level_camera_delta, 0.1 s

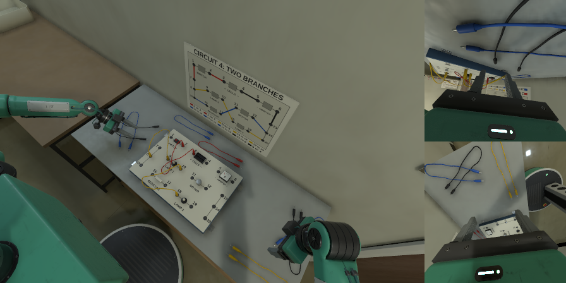R 248 643 76, -11 99 13, -74 0 -68, 90. L -338 837 572, 76 63 -12, 15 -1 99, 45. Base. Camera 898, 5 84 53, 100 -6 0

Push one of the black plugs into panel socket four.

R500500500 L517496498500502498500 B500500500
